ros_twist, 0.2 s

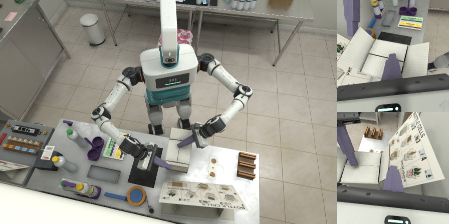R 625 -133 269, 34 63 -70, 88 -47 1, 0. L 513 -42 231, -1 -70 -71, -100 1 0, 0. Base. Camera 875 -165 1315, -47 8 -88, 22 98 -2

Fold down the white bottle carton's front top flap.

right_twist: {linear: {x: -0.117, y: 0.048, z: 0.021}, angular: {x: 0.00, y: 0.00, z: 0.00}}
right_gripper: {position: 0.000}
left_twist: {linear: {x: 0.000, y: 0.000, z: 0.000}, angular: {x: 0.00, y: 0.00, z: 0.00}}
left_gripper: {position: 0.000}
cmd_vel: {linear: {x: 0.000, y: 0.000}, angular: {z: 0.00}}
